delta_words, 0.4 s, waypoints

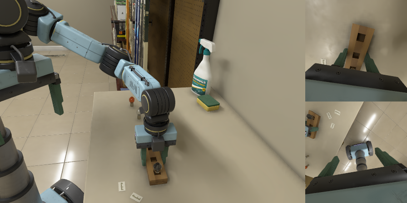R -230 250 336, 0 100 0, -56 0 -83, 110. L 23 472 460, -1 100 1, 98 0 19, 50. Camera 492, 2 50 87, 100 -4 0

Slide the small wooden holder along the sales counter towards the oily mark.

R right 0 L right 46 away 101 close 3
